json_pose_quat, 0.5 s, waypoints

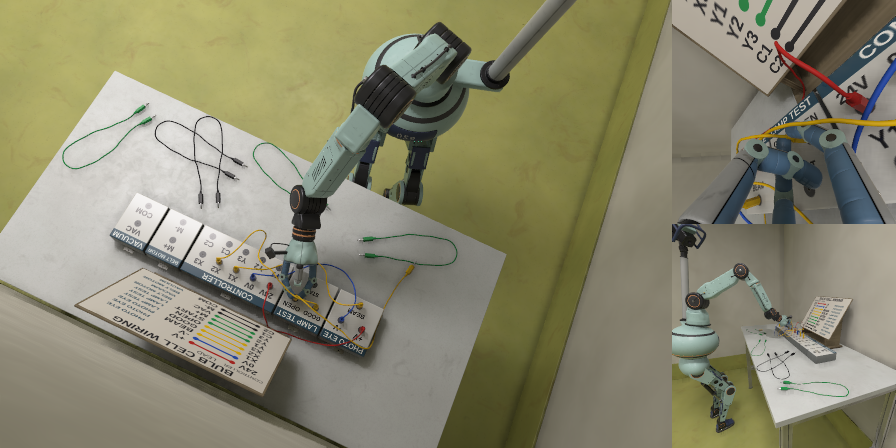R 608 -299 99, 87 0 -49, -49 1 -87, 18, tips 0 28 102, 9 5 146, -10 6 147. Base. Camera 871 -331 1531, -31 8 -95, -9 99 11
{"arm": {"position": [0.608, -0.299, 0.099], "rotation": [0.361, -0.605, 0.614, -0.356], "gripper": 0.018, "thumb": [0.000, 0.028, 0.102], "index": [0.009, 0.005, 0.146], "middle": [-0.010, 0.006, 0.147]}, "base": [0.000, 0.000, 0.000]}

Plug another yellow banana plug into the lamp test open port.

{"arm": {"gripper": 0.000, "thumb": [0.000, 0.028, 0.100], "index": [-0.005, 0.000, 0.139], "middle": [0.001, 0.000, 0.142]}}
